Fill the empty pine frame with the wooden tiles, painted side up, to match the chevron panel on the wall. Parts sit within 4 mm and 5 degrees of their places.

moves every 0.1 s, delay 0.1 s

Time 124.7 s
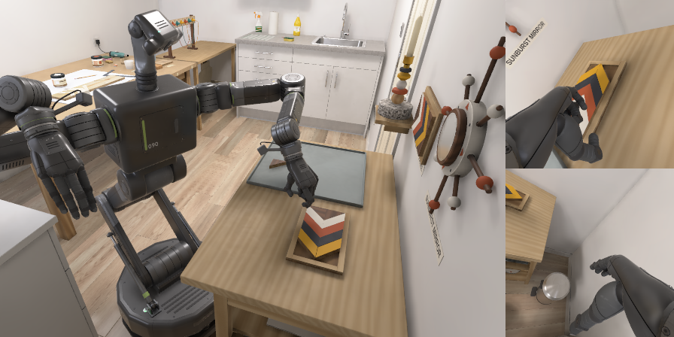C532 R410600383500600500571500429096t515488623i521606624m504606625r487607622l472604602e326592394 L539649447498600499453500588030t516484607i516422607m506456574r490460566l479461560e540589547

L498500524500528500500e495501531
L498499523500527500500e495503526
L498501523501527500500e495505524
L498498521500526500500e495503519
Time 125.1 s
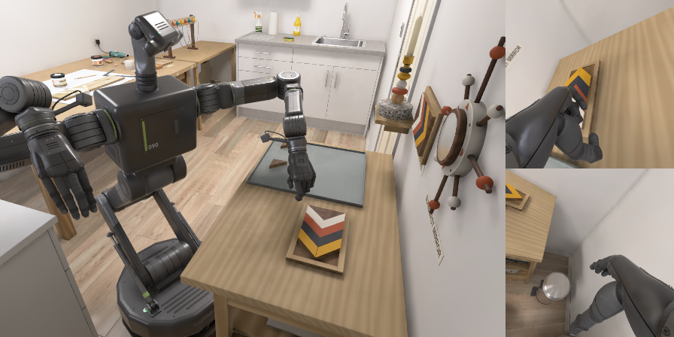C532 R411600383500600500571500429096t515488623i521606624m504606625r487607622l472604602e327593393 L537649456498600500488500599030t516484607i516422607m506456574r490460566l479461560e538590558

L498500523500526500500e495504517
L497501524500527500500e496508514
L498498524500529499500
L497500525500530500500
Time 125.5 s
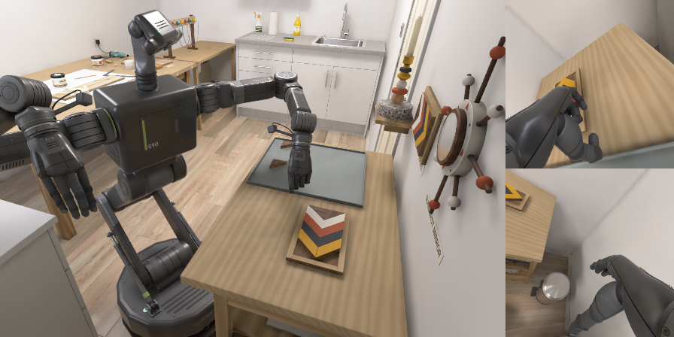C532 R410600383500600500571500429096t515488623i521606624m504606625r487607622l472604602e326592394 L536649465498600500524500597030t516484607i516422607m506456574r490460566l479461560e536592564

L498500528500533500500
L497500529500535500500
L497499532500538499500
L497499533500539499500
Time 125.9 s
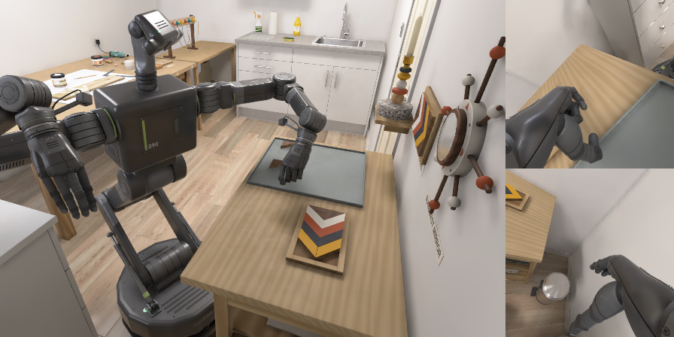C532 R411600383500600500571500429096t515488623i521606624m504606625r487607622l472604602e326592394 L534649477499600501566500575030t516484607i516422607m506456574r490460566l479461560e535595567

L497500534500540500500e501499498
L496500535501542500500e502497495
L496500535501542500500
L496499534501541500500
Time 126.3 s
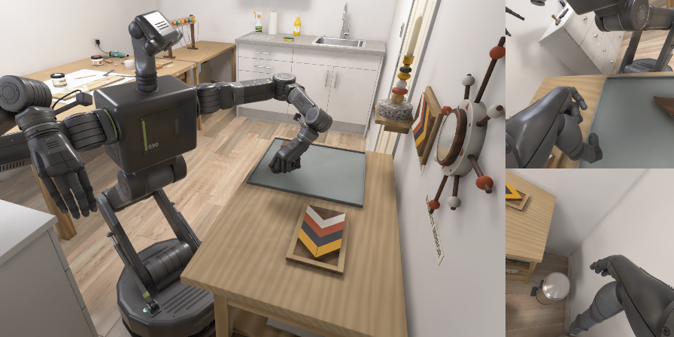C532 R411599383500600500571500429096t515488623i521606624m504606625r487607622l472604602e327593393 L532649490500600500595500530030t516484607i516422607m506456574r490460566l479461560e535594566

L497500535500541500500
L497500535500542499500
L497500535500542499500
L497500535501541499500e498497505
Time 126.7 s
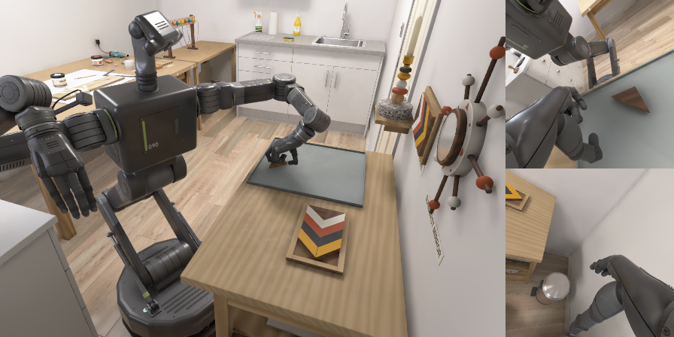C532 R411599383500600500571500429096t515488623i521606624m504606625r487607622l472604602e327593393 L531649504500600499597500474030t516484607i516422607m506456574r490460566l479461560e535595567

L497500535501541499500
L497500534501540499500
L497503533501539500500
L498507531501537500500e494496514
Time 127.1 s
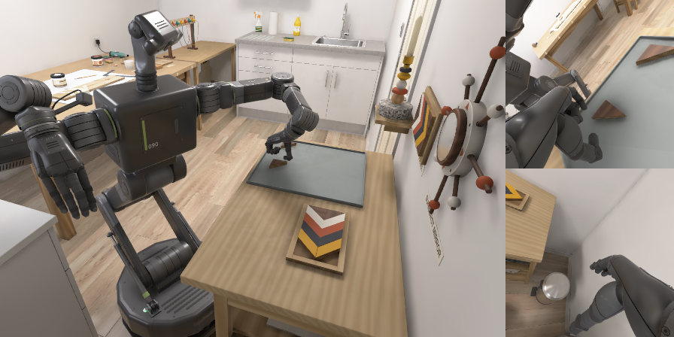C532 R410600383500600500571500429096t515488623i521606624m504606625r487607622l472604602e327592393 L529649518500600499569500427030t516484607i516422607m506456574r490460566l479461560e533595571

L498513523501528500500e495495511
L498515515500519500500e496499508
L499512508500510500500e498502505
hold
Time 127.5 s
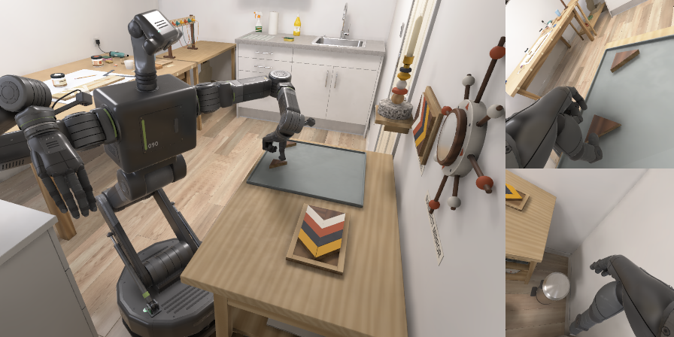C532 R410600384500600500571500429096t515488623i521606624m504606625r487607622l472604602e326592394 L528655525499600500544500410030t516484607i516422607m506456574r490460566l479461560e531594575

hold
hold
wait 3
L500500499
hold
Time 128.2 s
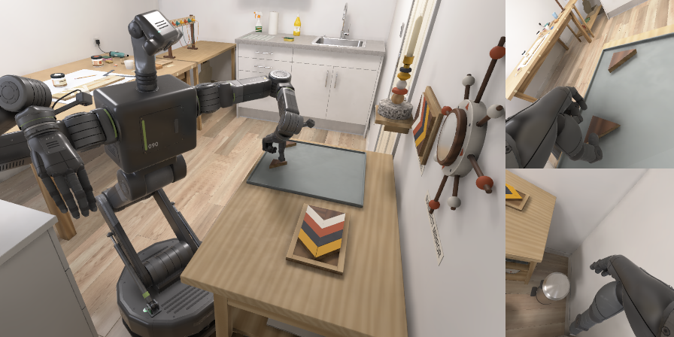C532 R410599384500600500571500429096t515488623i521606624m504606625r487607622l472604602e326592393 L528655525500600500544500410030t516484607i516422607m506456574r490460566l479461560e531594575

L500500499
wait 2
L500507500
L500514500500501500500
L500515500
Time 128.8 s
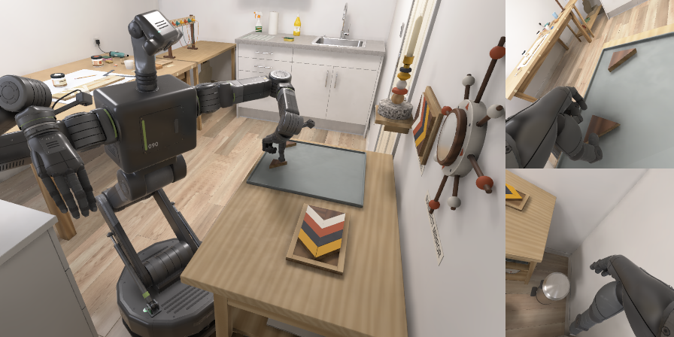C532 R410599384500600500571500429096t515488623i521606624m504606625r487607622l472604602e326592393 L528657525500600500544500410030t516484607i516422607m506456574r490460566l479461560e531595574

L501511500
hold
L500502500
hold
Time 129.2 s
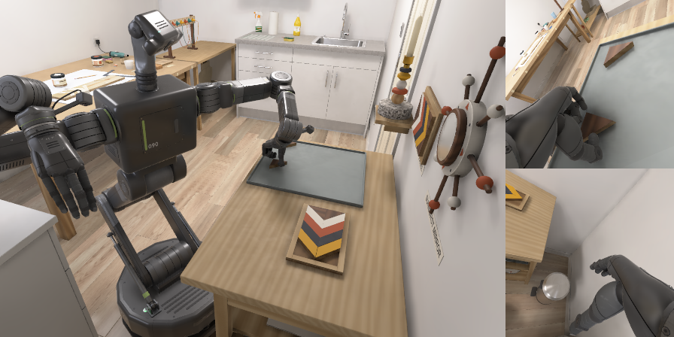C532 R410599384500600500571500429096t515488623i521606624m504606625r487607622l472604602e326592393 L528661525500600500544500410030t516484607i516422607m506456574r490460566l479461560e531596574

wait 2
Lt501494499i500505500
L500499500
Li501505500
Li501505500
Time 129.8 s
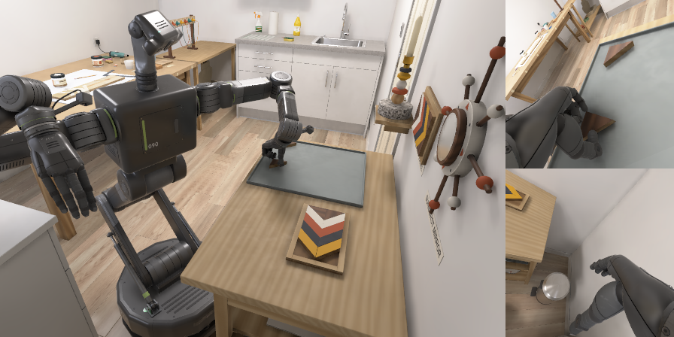C532 R410599384500600500571500429096t515488623i521606624m504606625r487607622l472604602e326592393 L528661525500600500544500410023t516479606i516426607m506456574r490460566l479461560e531596574

Lt500501500i500501500
Lt500498499i500503499m500500497r500500497l500500498
L500497500t500497499
L500494500t500496499i500505499m500500497r500500497l501500497
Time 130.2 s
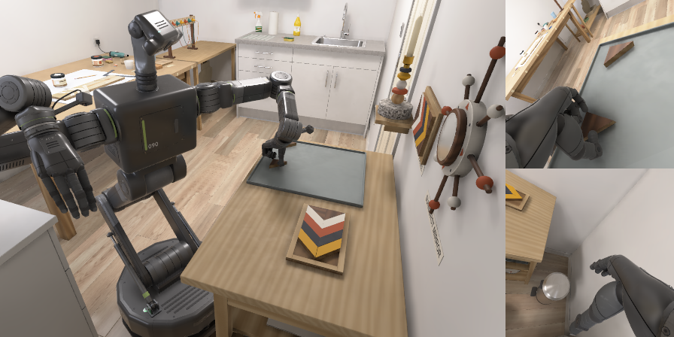C532 R410600384500600500571500429096t515488623i521606624m504606625r487607622l472604602e326592393 L528660525500600500544500410023t516479606i517428607m506456572r490460564l479461558e531595574

L500489499500499500500t501495499i501505499m500500497r500500497
L501484497m500500497r500500497l501499497
L502481491500494500500i500504499m500500497r500500497
L504482482500488500500t500498500i500503500m500500497r500500497l500500498
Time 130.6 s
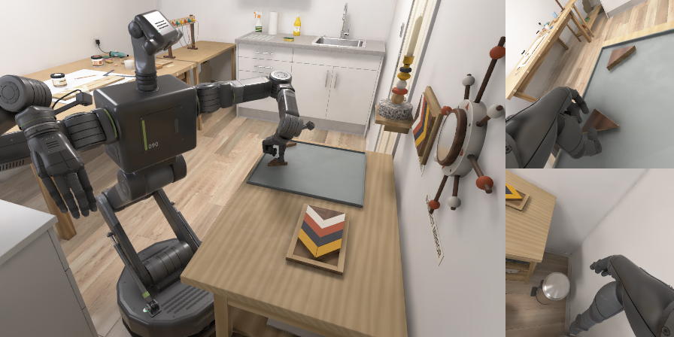C532 R410599384500600500571500429096t515488623i521606624m504606625r487607622l472604602e326592393 L528655523500600500546500411015t517475605i517433606m506456568r490460561l479460555e531594573

L506486469500479500500t500501501i500501501m500500506r500500506l499501505
L509491457501471500500t500498501i500503501e513491468
L508496460500472500500t500497501i500504501l500500504e511493469
L505499477500484500500t500496500
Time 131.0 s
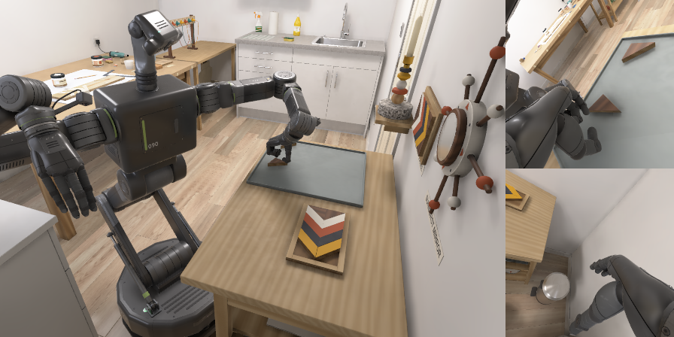C532 R410600383500600500571500429096t515488623i521606624m504606625r487607622l472604602e327592393 L531651509500600500573500432012t517473606i518436608m506457574r490460566l478461559e536591563

Lt500496500i500505500
Lt500496500i500505500
Li500505500
Lt500497500i500505500
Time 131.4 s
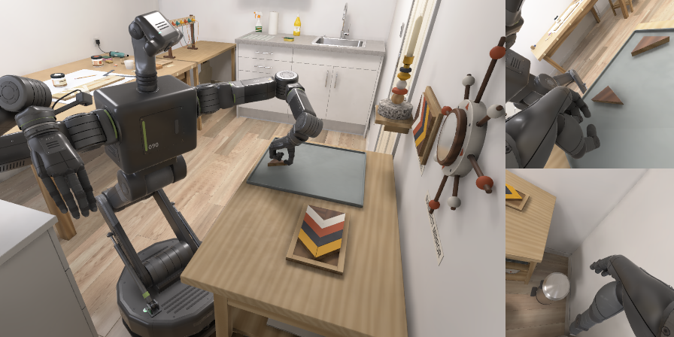C532 R410599384500600500571500429096t515488623i521606624m504606625r487607622l472604602e327593393 L532651508500600500576500435004t517468607i518442608m507456574r490460566l479461559e536591562

Lt500497500i500505500
Lt501497500i501505500
L500499500t500497500i500504500
Lt500500499i499496500
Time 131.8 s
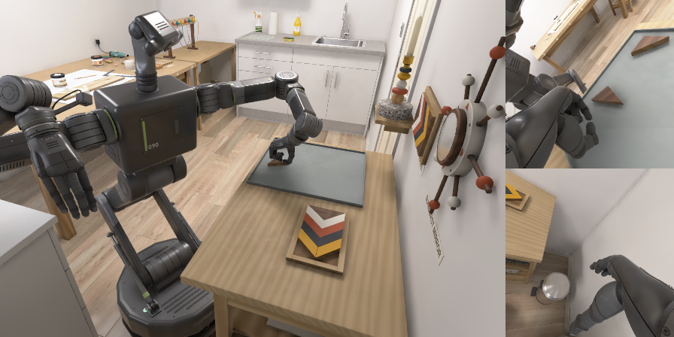C532 R411600383500600500571500429096t515488623i521606624m504606625r487607622l472604602e327593393 L532651508500600500576500435000t518464607i519447608m507456574r490460566l479461559e536591562

Lt500507501i499488499
L500498500t499511500i498484499
L500497501t499515501i498483500
L500497502500502500500t497513500i498486500
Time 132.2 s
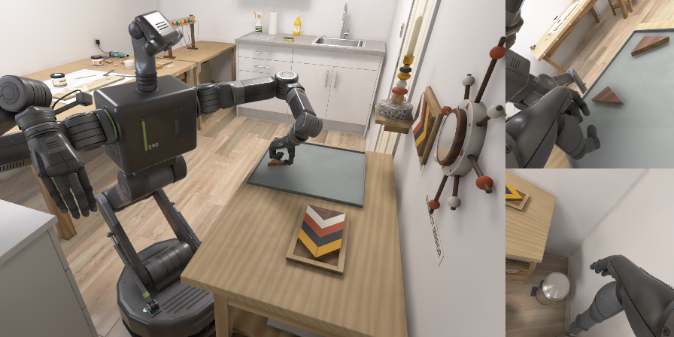C532 R410600383500600500571500429096t515488623i521606624m504606625r487607622l472604602e327593393 L532650508500600500576500435017t517475607i517431608m506456574r490460566l479461559e536591562

L499497507500507500500t499509500
L498497513500514500500
L497497522500522500500
L497498529500529500500e493499518
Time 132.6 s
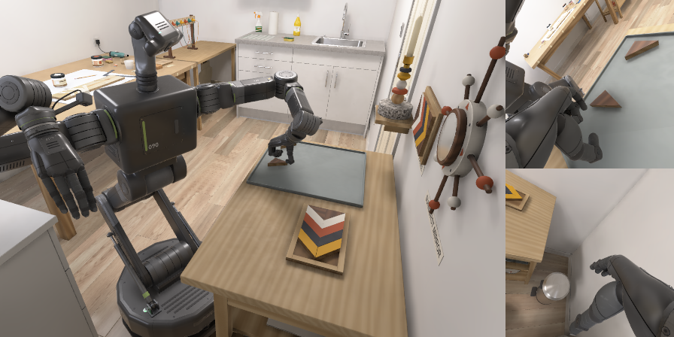C532 R411600383500600500571500429096t515488623i521606624m504606625r487607622l472604602e327593393 L531650513500600500563500422030t516484607i516422607m506456574r490460566l479461559e535592565

L496502531500532500500e492494520
Re499500501 L496505531501533500500e491491520
L497511524501526500500e493498517
L498515517500519500500e495503513
